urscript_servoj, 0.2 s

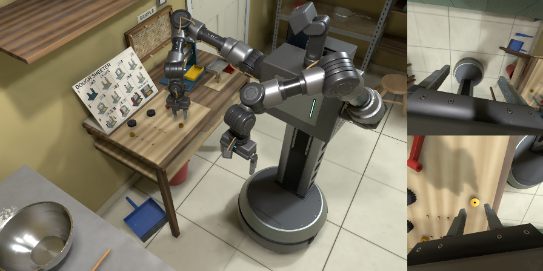R joints -20 110 -2 128 -61 1 104, 318 -512 85, 0 -1 -100, -45 89 -1, 42. L joints 142 -9 -136 83 -38 57 -172, 527 7 329, 0 0 -100, 0 -100 0, 110. Torso joints 689. Base. Camera 1096 407 1213, -49 -48 -73, -66 75 -5
servoj([-0.3452, 1.9195, -0.0396, 2.2272, -1.0611, 0.0224, 1.8176]) # right
rq_move(157) # right
servoj([2.4824, -0.1540, -2.3726, 1.4570, -0.6654, 0.9891, -3.0066]) # left
rq_move(0) # left
set_torso([0.689])
set_base([0.000, 0.000, 0.0000])

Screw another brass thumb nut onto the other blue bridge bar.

servoj([-0.3591, 1.9164, -0.0344, 2.2263, -1.0559, 0.0152, 1.8195]) # right
set_base([0.000, 0.000, 0.0004])
